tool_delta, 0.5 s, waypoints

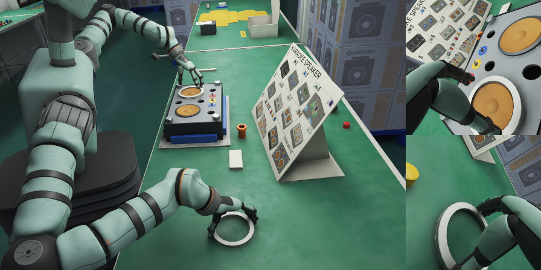R 17 605 509, 7 99 -9, 92 -4 38, 81, tips 13 -19 98, 18 93 102, 3 93 104. L -98 488 1126, 1 100 -1, -84 2 54, 80, tips 13 8 104, 17 -84 106, 4 -87 106. Base. Camera 612, -5 54 84, 100 9 0

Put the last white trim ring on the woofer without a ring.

R553529455498501478500t500504501i500494502m500495501 L500500500500500500501t500500500i500498499m500500500 B500500500
